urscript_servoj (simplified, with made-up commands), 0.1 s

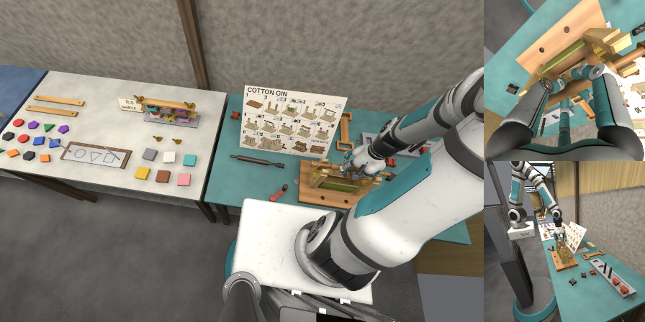R joints 28 15 138 1 28 -30, 369 -162 1004, 0 1 -100, 100 1 0, 32, tips 0 -7 147, 29 -8 146, 18 27 148, -18 26 148, -29 -9 146. Torso joints 798. Base. Camera 2 195 1723, 43 7 -90, 16 -99 0
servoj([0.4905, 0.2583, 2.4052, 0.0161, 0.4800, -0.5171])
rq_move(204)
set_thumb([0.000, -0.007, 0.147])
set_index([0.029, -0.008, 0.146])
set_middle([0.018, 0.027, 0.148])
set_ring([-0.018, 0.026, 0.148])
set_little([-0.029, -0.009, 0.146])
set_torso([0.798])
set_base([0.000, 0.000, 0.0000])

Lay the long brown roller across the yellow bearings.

servoj([0.4908, 0.3245, 2.4029, 0.0188, 0.4146, -0.5203])
rq_move(229)
set_thumb([0.000, 0.007, 0.139])
set_index([0.030, -0.006, 0.146])
set_middle([0.015, 0.014, 0.143])
set_ring([-0.017, 0.012, 0.143])
set_little([-0.030, -0.006, 0.146])
set_base([0.000, 0.000, 0.0001])
